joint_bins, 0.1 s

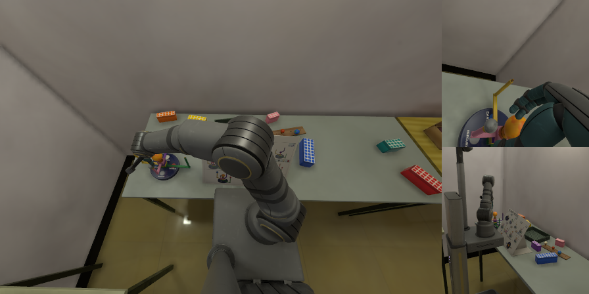R joints -55 27 13 98 -27 27 39, 269 467 192, -11 -4 -99, 66 75 -10, 41, tips 13 13 105, 18 66 105, 4 66 105. Torso joints 575. Base. Camera 7 162 752, 52 1 -86, 2 -100 0

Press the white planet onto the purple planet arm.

144 116 135 135 142 130 109 129 128 128 128 128 128 128 128 128 128 128 128 128 128
